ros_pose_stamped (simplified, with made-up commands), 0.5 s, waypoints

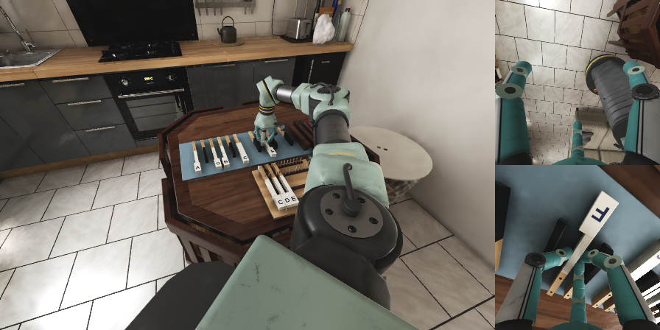R 402 -696 777, 1 0 -100, 62 79 1, 8, tips 0 -17 147, 7 7 144, -7 7 144. L 524 136 1081, 0 0 -100, 0 -100 0, 142, tips 0 82 147, 71 -41 147, -71 -41 147. Base. Head -56 43. Camera 72 -71 1296, 41 -61 -68, -83 -56 0
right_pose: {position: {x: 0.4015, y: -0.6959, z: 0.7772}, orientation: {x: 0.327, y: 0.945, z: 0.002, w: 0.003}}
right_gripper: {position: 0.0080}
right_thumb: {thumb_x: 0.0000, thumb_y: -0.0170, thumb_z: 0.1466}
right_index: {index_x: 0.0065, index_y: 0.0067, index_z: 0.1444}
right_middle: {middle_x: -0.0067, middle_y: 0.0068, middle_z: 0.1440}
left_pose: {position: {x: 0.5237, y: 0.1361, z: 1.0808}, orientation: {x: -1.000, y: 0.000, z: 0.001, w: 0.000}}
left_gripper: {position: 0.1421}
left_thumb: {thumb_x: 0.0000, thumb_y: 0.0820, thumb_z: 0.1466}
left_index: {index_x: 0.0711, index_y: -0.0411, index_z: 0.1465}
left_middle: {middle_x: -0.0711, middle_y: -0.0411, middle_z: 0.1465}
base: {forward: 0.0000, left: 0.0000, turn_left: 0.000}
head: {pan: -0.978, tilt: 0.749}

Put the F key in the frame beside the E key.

right_pose: {position: {x: 0.3653, y: -0.6656, z: 0.8286}, orientation: {x: 0.331, y: 0.944, z: -0.006, w: -0.003}}
right_gripper: {position: 0.0001}
right_thumb: {thumb_x: 0.0000, thumb_y: -0.0065, thumb_z: 0.1417}
right_index: {index_x: 0.0001, index_y: -0.0008, index_z: 0.1397}
right_middle: {middle_x: -0.0011, middle_y: 0.0007, middle_z: 0.1400}
left_pose: {position: {x: 0.5234, y: 0.1362, z: 1.0810}, orientation: {x: -1.000, y: 0.000, z: 0.001, w: 0.000}}
base: {forward: -0.0002, left: -0.0001, turn_left: 0.000}
